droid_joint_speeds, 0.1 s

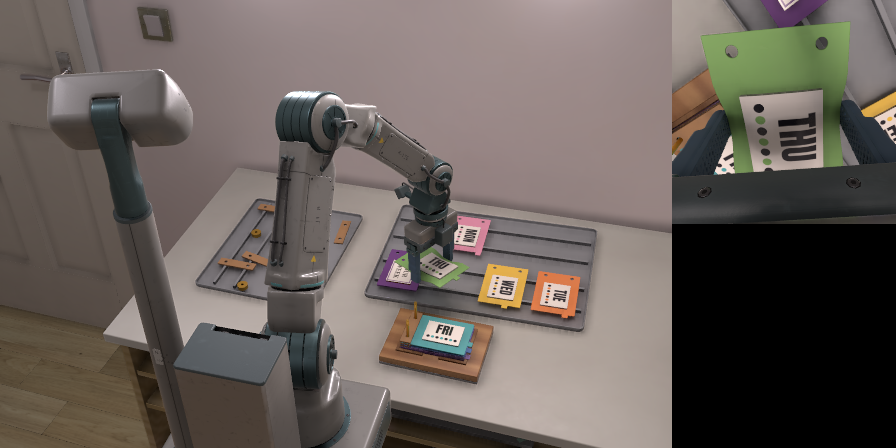R joints -10 28 -33 114 19 44 86, 491 -131 117, -2 -2 -100, 87 -50 -1, 87. Torso joints 499. Base. Camera -898 -452 1285, 75 28 -59, 31 -95 -6

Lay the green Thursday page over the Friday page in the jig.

[0.33, -0.43, 0.08, 0.69, -0.35, -0.41, -1.16, 0.21, 0.000, 0.000, 0.000, 0.00]
